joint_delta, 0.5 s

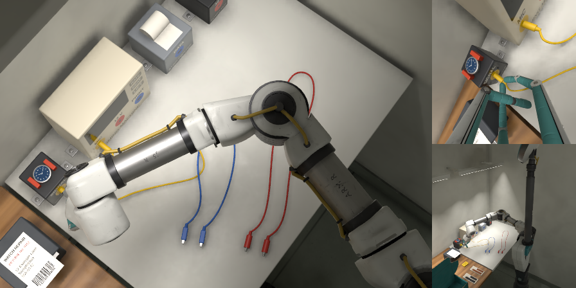R joints 99 25 -99 85 -113 71 69, 709 -31 890, 50 -3 -87, -87 5 -50, 33, tips 0 54 154, 8 1 200, -7 0 198. Torso joints 303. Base. Camera 289 23 2263, 16 -23 -96, -82 -57 0

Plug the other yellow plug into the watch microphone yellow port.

R501501500504500501502513t500499500i506504500m486508500 B500500500
